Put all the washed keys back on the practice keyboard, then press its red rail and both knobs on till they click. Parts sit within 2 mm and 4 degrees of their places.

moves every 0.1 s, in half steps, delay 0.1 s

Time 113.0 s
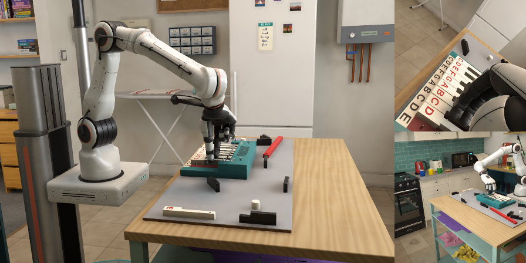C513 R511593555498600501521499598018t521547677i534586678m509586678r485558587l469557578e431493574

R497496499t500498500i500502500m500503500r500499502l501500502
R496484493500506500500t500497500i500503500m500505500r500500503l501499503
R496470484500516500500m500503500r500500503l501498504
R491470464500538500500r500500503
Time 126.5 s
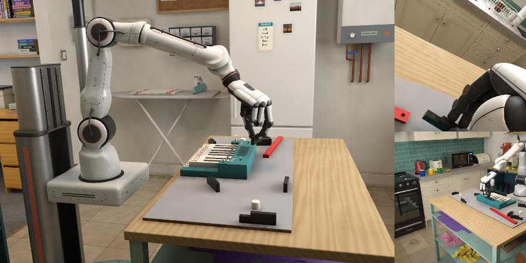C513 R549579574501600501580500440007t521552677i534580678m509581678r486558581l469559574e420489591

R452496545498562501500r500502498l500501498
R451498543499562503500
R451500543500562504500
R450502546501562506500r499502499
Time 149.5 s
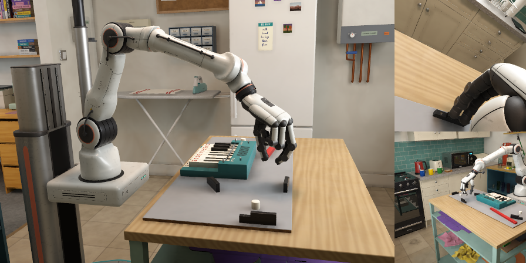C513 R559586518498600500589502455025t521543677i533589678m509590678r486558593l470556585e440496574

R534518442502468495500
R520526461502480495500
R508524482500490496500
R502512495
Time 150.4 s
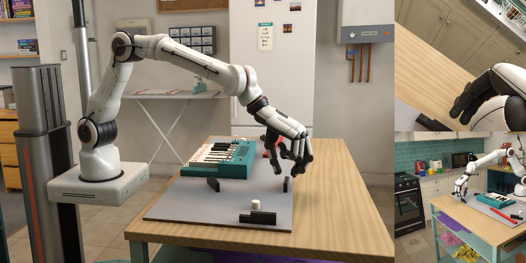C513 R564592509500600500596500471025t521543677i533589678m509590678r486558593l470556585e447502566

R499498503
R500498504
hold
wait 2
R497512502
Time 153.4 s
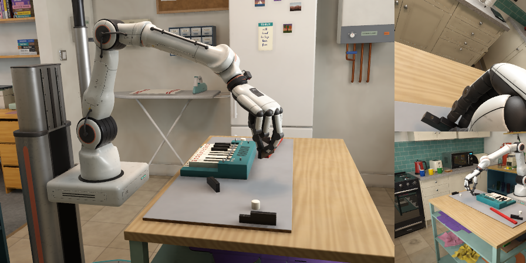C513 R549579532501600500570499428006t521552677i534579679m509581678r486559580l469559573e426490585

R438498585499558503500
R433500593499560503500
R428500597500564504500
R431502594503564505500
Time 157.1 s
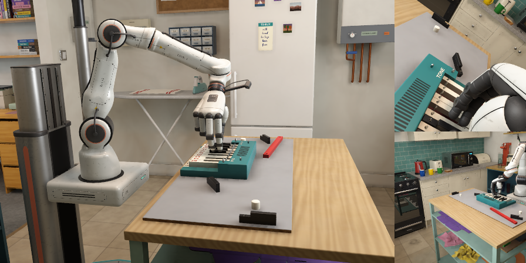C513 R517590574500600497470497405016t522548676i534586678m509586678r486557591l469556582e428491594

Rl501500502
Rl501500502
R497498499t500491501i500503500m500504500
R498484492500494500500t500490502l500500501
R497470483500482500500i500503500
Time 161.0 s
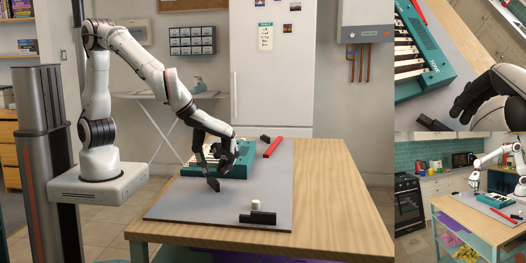C513 R512592514501600500595499530024t522544677i534589678m509589678r486557594l470556585e421491573

hold
hold
R499514503
R498528505501500502500
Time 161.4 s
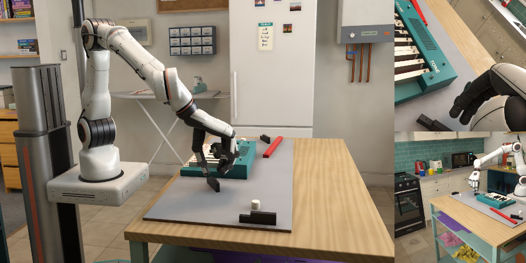C513 R512593514501600500595499530024t522544677i534589678m509589678r486557594l470556585e421491573

R498534505
R499526503t500503500i500497500m500497500
R498516501t500505500i500495500m500495500
R498506501i500495500
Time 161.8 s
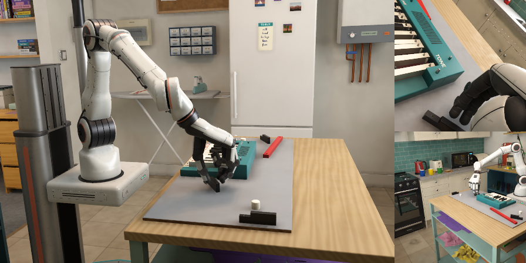C513 R512599515500600500595500530019t522546677i534587678m509587678r486557594l470556585e423492571

R498500501t500505500i500494500m500495500
Rt500505500i500494500m500495500
Ri500494500m500495500
Ri500494500m500495500
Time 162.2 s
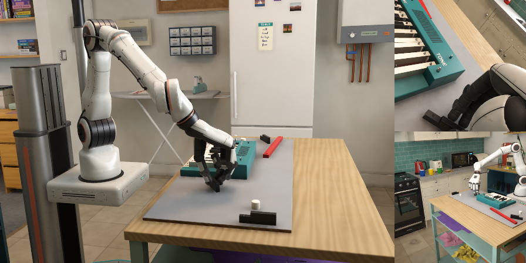C513 R512599515500600500595500530009t522550677i534580679m509581678r486557594l470556585e423492571

Rt500503499i499498499m500499499
Rt500508497i499497498m500498498r500500498l500500498
Rt501512496i499496498m499497498r500500496l501500496
R500496500i499495498r500500496l501501496
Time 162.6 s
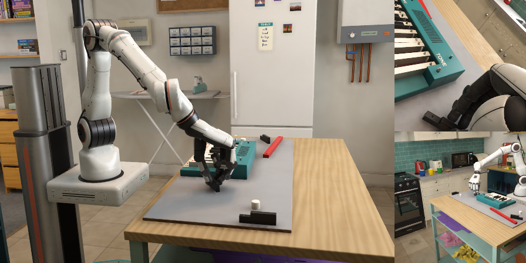C513 R512599515500600500595500530007t521552676i534580678m509581678r486557592l470556583e423492571

R500480500m499495498r500500496l501501496
R499458503500504500500r500500496l501501496
R500432512498514501500r500500496
R499418523498526501500r500501496l500501497
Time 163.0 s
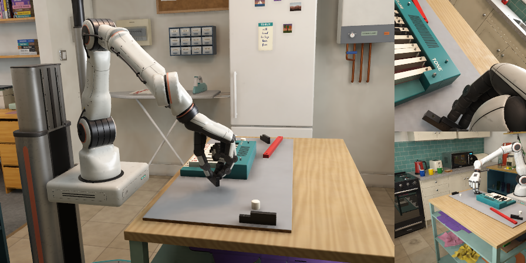C513 R512590516500600500597500525007t521552676i534580678m509581678r486557586l470557578e420490575

R500430537500540500500r499501496l500501497
R502454545500550500500
R503474546500548500500r499501496l500501497
R503486542499544498500
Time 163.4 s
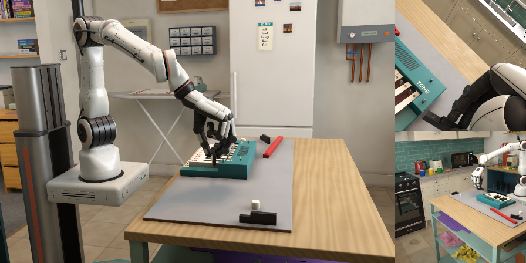C513 R513579524499600500600501492007t521552676i534580678m509581678r486558582l470558574e408488590

R503494537498542501500
R502496536498538501500r500502499l500501499
R502498533500536500500
R502498533500534500500
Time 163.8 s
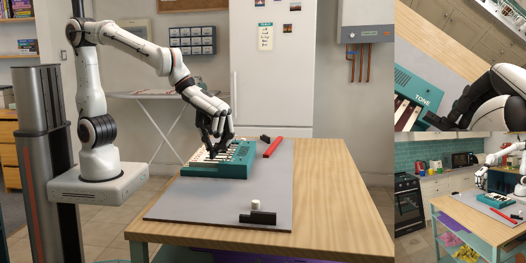C513 R513579532499600500592501462007t521552676i534580678m509581678r486560580l469560573e399488596

R503498530500534500500r500502499
R502498533500536500500
R502500533500536500500
R502500533498536501500
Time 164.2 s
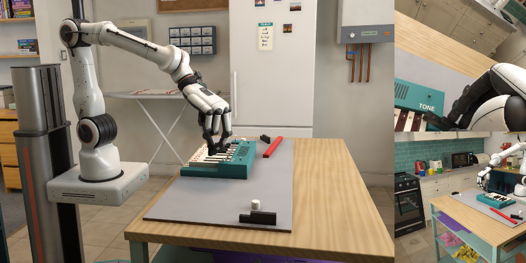C513 R514579539500600501579500438007t521552676i534580678m509581678r486561579l469560572e394489597

R503500535498540501500
R504500539500546500500
R504500544501550502500
R503500551501556502500
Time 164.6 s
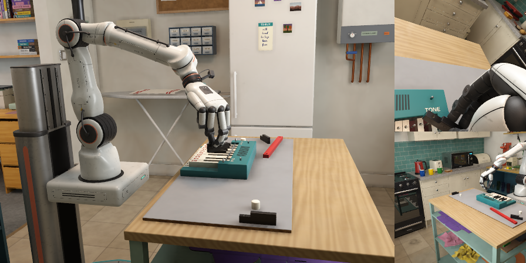C513 R514579547501600500553499415007t521552676i534580678m509581678r486561579l469560572e395489593

R503502555501562502500
R504504557502564503500
R505506554502562503500
R503514555502562503500
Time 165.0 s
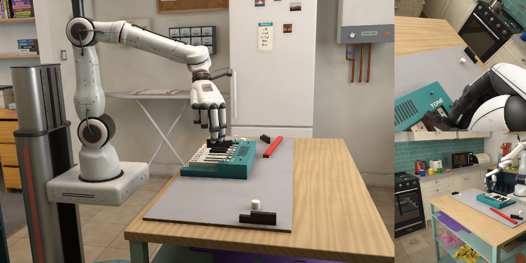C513 R515579559502600499508499400007t521552676i534580678m509581678r486561579l469560572e407488591

R502522552503558505500
R503530537505542504500
R499532519504520503500
R497522506504508503500
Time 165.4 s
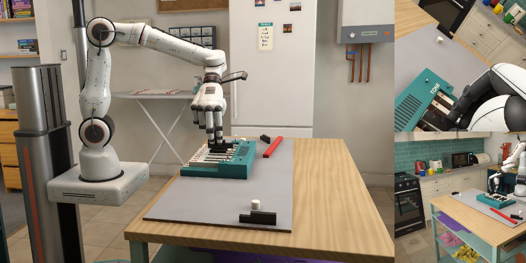C513 R516584567501600499477499403007t521552676i534580678m509581678r486561579l469560572e421489592

hold
R497500499
hold
hold
hold
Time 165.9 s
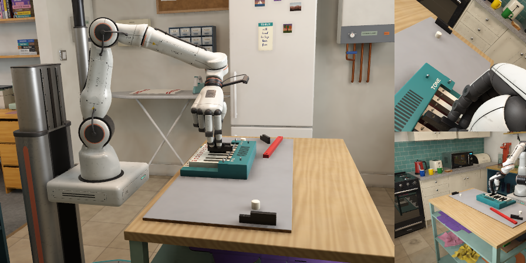C513 R516585568500600500476500403007t521552676i534580678m509581678r486561579l469560572e422489592

hold
R498498497
hold
hold
hold
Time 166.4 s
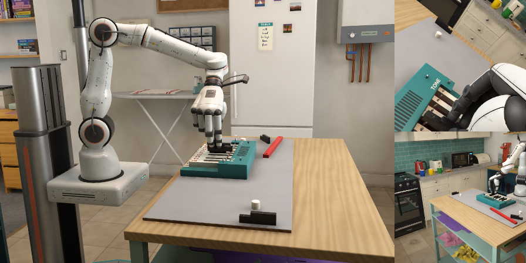C513 R516585567500600500476500403007t521552676i534580678m509581678r486561579l469560572e421489592

R499504503499504503500
R502508503499506503500
R502514503
R500516500
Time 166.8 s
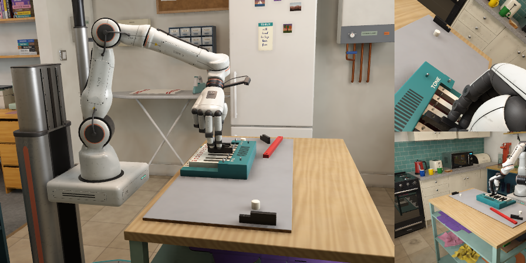C513 R516587568498600500474499404007t521552676i534580678m509581678r486561579l469560572e424490593

R499516498
R497514499t501507498m500496498
R497508499t500502499i500498499m500499499
Rt500499500i500501500m500501500
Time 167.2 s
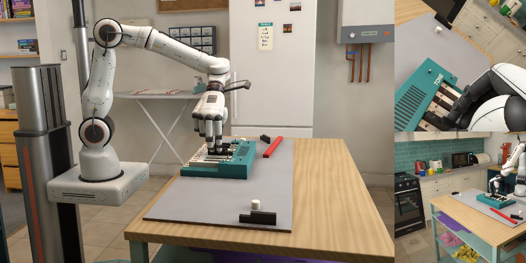C513 R516590568498600500474499403008t521551676i534580678m509581678r486561579l469560572e425490593

Rt500499500i500502500m500502500
Rt500499500i500502500m500502500
Rt500498500i500503500m500502500
Rt500497500m500503500
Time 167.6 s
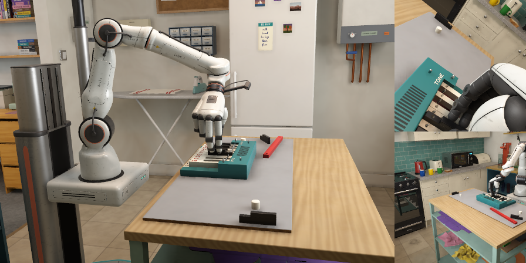C513 R516590568499600500474499404011t521550676i534582678m509583678r486561579l469560572e425490593

Rm500502500
Rt500497500
hold
Rt501497500
hold
Rt501497501
R499498498t500493501i500505500m500504500r500499502l500499502
R500484491t500492501r500496505l501497504
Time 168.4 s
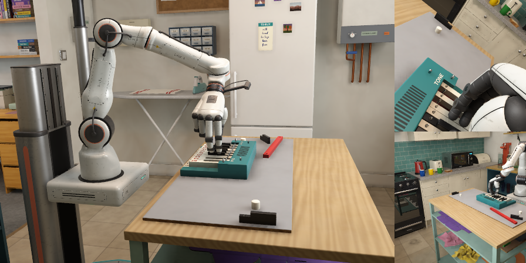C513 R516590568499600500474499403015t522548676i534584678m509585678r486561579l469560572e425490593

R503472477t500491501r500497509l501497508
R511470446t500497501r500499506l500499505
R516478413t500502500r500499503l500499503
R519488391t500504500r500500503l500500502
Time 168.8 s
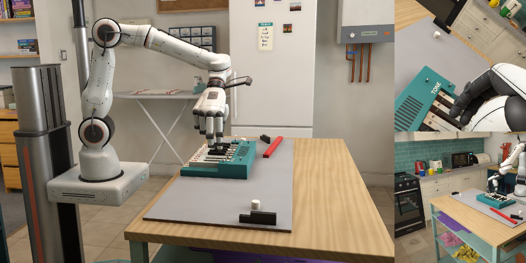C513 R518585560499600500474500403028t522540677i534589678m509589678r486558588l469557579e425490591

R521494385l501500502
R521498385r500501504l501500502
R522498380r500500503l501500502
R521500383496498497500l500500502
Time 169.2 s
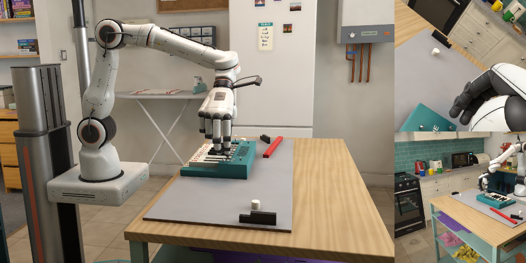C513 R523584535498600501474501403024t522543677i534589678m509589678r486558591l469556582e432492585

R521500383r500499502l500500502
R521500385
R522500384l501499501
R521500385
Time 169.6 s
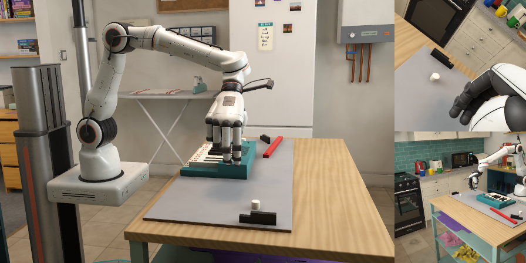C513 R528584509498600501475501403024t522543677i534589678m509589678r486557594l469556584e441496577

R521498383498498497500
R521498383
R521500383
R520502388
